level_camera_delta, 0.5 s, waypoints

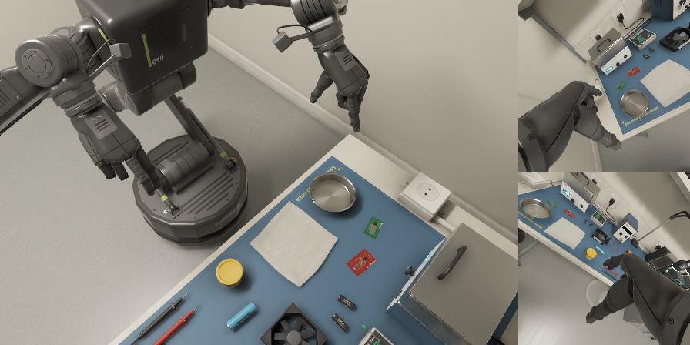R -233 528 376, 0 100 0, 70 0 -71, 96, tips 15 -12 123, 24 105 124, 6 106 125, -10 40 66, -21 39 60. L 159 525 517, 0 100 0, -70 0 71, 71, tips 15 12 123, 16 -104 124, 6 -44 80, -10 -40 71, -22 -38 70. Camera 748, 0 82 57, 100 0 0

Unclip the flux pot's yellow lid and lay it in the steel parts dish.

R508509486507502492484t500512501i500485501m500487500r500500500l500500500 L487506485495501504484t500488501i500514501m500500495r500500495l501499490
